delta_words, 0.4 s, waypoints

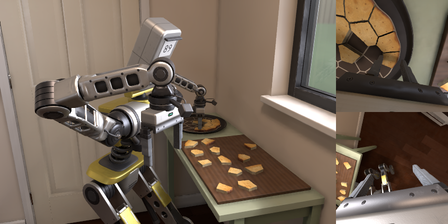R -17 333 701, 0 100 0, -61 0 -79, 110. L 175 612 1642, 0 100 -1, -8 -1 -100, 48. Base. Camera 650, -1 31 95, 100 2 0

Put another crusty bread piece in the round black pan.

R right 0 L right 77 up 30 near 135 cw 16 open 10 B500500500
